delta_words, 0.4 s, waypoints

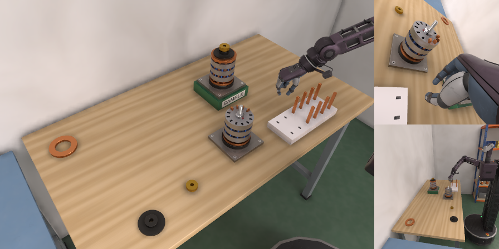R 350 727 863, -4 100 0, -100 -4 -5, 9, tips 13 24 104, 13 55 105, 5 36 62, -8 34 55, -18 33 50. Base. Camera 891, 0 72 69, 100 0 0

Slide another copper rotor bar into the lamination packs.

R right 65 down 21 away 29 tipaway 1 ccw 30 tipright 2 close 1t500499500i500500500m500500500r500500500l500500500 B500500500
